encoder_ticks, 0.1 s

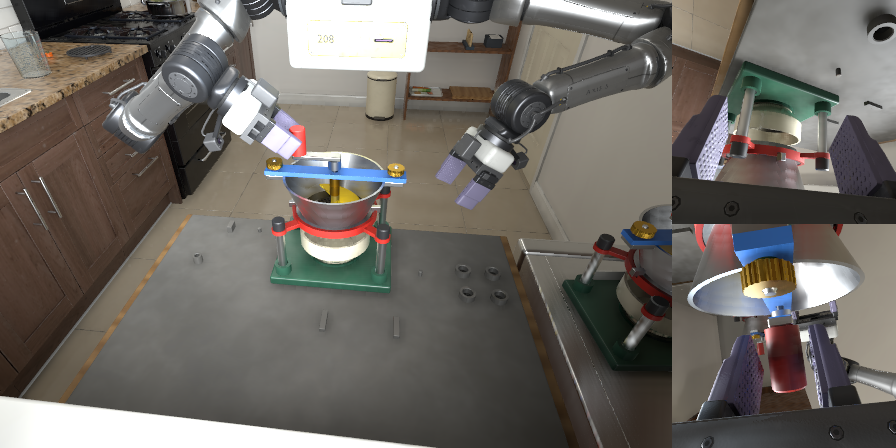R joints 39 37 -37 124 -91 80 151, 408 -81 258, -7 76 -65, -100 -9 0, 38. L joints 75 72 -104 139 66 -46 -2, 338 212 144, 16 -47 -87, 95 31 0, 80. Torso joints 422. Base. Camera 1001 64 549, -79 -9 -61, -12 99 0
2496,2466,1632,3462,1015,2955,3762,38,2905,2862,869,3626,2803,1526,2030,80,422,0,0,2048

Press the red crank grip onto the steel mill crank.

2505,2471,1639,3465,1028,2961,3768,38,2905,2862,870,3625,2803,1526,2031,80,422,0,0,2048
